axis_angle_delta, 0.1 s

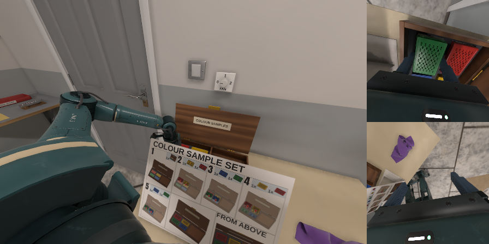R 332 -401 415, 0 0 -100, -34 -94 0, 110. L 403 379 46, 7 -3 -100, 95 32 6, 64. Base. Head 40 33. Camera 97 57 548, 64 54 -55, 64 -77 0

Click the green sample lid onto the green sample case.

right position: 0.0 0.0 0.0; rotation: -0.54 0.84 0.02 0.2
left position: -0.2 0.1 0.1; rotation: -0.90 0.37 0.23 0.2; gripper: 5.6
base: 0.0 0.0 0.0
head: -0.1 0.0
